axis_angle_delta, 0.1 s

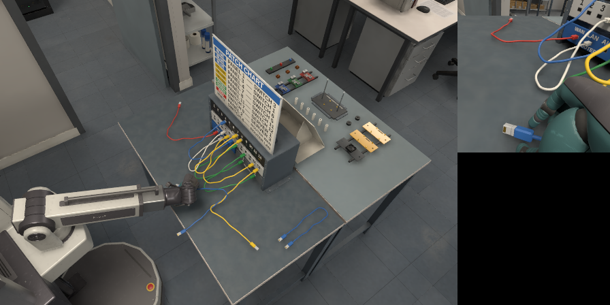R 568 -147 28, -16 42 -90, 94 34 -1, 9, tips 16 27 122, 15 67 123, 7 36 87, -9 31 79, -18 33 71. Base. Camera 112 -854 1400, 44 40 -80, 67 -74 0

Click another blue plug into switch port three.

position: 0.0 0.4 -1.1; rotation: -0.67 -0.39 -0.63 0.7; gripper: 0.9; thumb: 0.0 0.0 0.0; index: 0.0 -0.1 0.0; middle: 0.0 0.0 0.0; ring: 0.0 0.0 -0.1; little: 0.1 0.0 0.1
base: 0.0 0.0 0.0
